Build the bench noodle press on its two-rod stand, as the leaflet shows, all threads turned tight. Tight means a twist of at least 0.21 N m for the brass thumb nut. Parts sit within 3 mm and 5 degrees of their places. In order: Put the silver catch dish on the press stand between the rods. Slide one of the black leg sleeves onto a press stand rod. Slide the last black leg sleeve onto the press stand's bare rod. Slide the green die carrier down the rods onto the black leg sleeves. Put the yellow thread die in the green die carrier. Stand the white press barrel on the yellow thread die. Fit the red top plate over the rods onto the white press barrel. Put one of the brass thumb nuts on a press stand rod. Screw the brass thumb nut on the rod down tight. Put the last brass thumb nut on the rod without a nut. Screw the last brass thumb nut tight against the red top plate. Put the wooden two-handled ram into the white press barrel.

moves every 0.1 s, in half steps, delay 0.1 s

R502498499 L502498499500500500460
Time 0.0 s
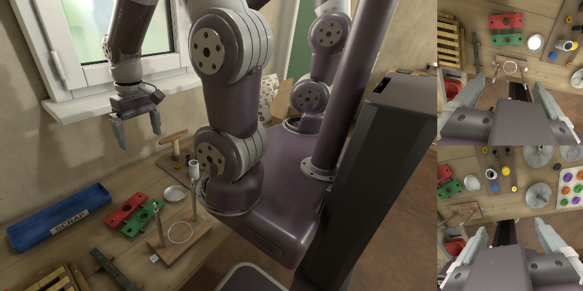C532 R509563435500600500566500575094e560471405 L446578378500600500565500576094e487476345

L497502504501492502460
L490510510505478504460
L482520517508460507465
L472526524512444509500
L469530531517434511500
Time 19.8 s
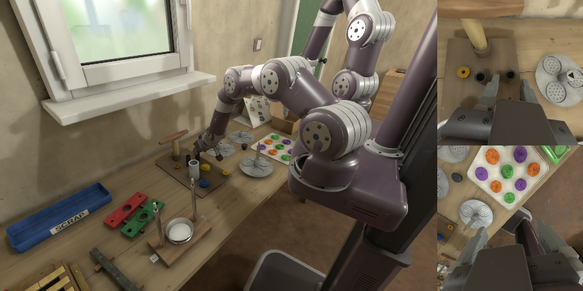C532 R590601480500600500599500515094e600481452 L477649470464575555584500555043e517544408

L488526518
L492518512
L496508506
hold
hold
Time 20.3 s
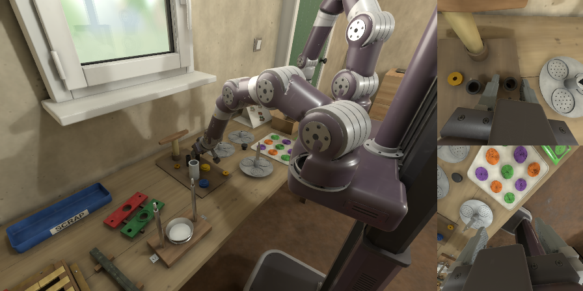C532 R590601480500600500599500515094e600481452 L474655474464575555584500555043e516553409

hold
L501498497500500500460
L501498497500500500460
L499498498500500500466
hold
L501488497
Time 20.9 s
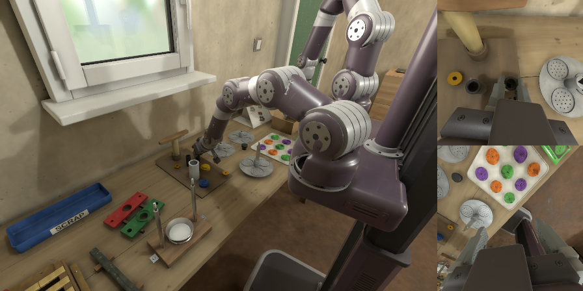C532 R590601480500600500599500515094e600481452 L474655474464576555584500555022e516553409

L501468497
L498444490
L496426474500496500500
L494416457499494498500
L491410443499492498500
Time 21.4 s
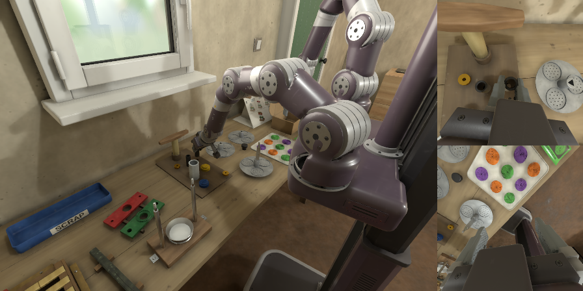C532 R590601480500600500599500515094e600481452 L474645472463575555583500555022e516543408

L488412436500492500500
L488414432500490500500
L487418428500490500500
L487424422500488500500
L486432413500486500500
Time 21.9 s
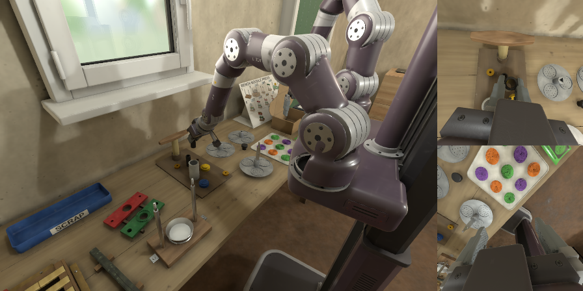C532 R590601480500600500599500515094e600481452 L471622455460575552579499562022e517518397

Re499500498 L485442407497484499500e502434450
L483450401497482499500
R501498497 L484460397500480500500
L482466393500478500500
L481470391498478501500
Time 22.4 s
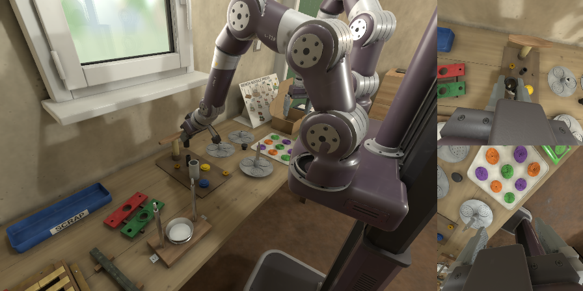C532 R590601480500600500599500515094e600481452 L467607431453575546569499573022e518501383

L483472389498476501500
L483472389500474500500
L483474389500474500500
L483476389498472501500
L484480386498470501500
